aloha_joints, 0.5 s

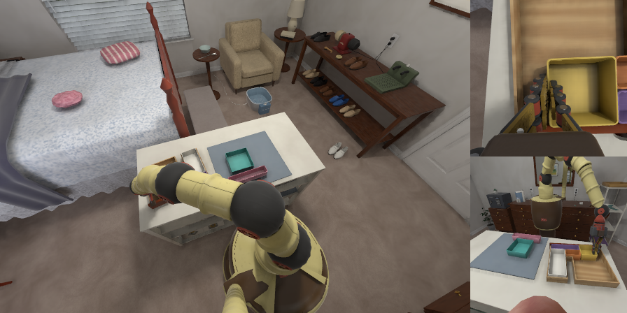R joints -44 31 65 45 -26 28 62, 578 443 56, 32 2 -95, 6 -100 0, 2. Torso joints 407. Camera 42 168 1030, 50 -22 -84, -39 -92 0
[-0.761, 0.537, 1.128, 0.781, -0.455, 0.483, 1.082, 0.02, 0.407]

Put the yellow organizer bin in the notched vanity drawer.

[-0.762, 0.549, 1.129, 0.774, -0.460, 0.479, 1.087, 0.00, 0.407]
